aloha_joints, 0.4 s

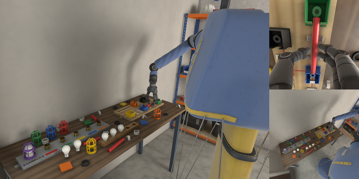R joints 55 89 -93 106 -53 -11 -50, 433 -698 50, 0 0 -100, -89 45 -1, 21, tips 0 -22 176, 15 21 178, -15 22 177. Torso joints 911. Base. Camera 239 964 744, 21 -92 -32, -97 -23 5
[0.963, 1.559, -1.627, 1.856, -0.925, -0.192, -0.866, 0.14, 0.000, -0.022, 0.176, 0.015, 0.021, 0.178, -0.015, 0.022, 0.177, 0.911, 0.000, 0.000, 0.000]

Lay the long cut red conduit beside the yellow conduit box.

[1.006, 1.590, -1.551, 1.957, -1.054, -0.198, -0.785, 0.18, 0.000, -0.025, 0.176, 0.015, 0.024, 0.178, -0.015, 0.024, 0.178, 0.911, 0.000, 0.000, 0.000]
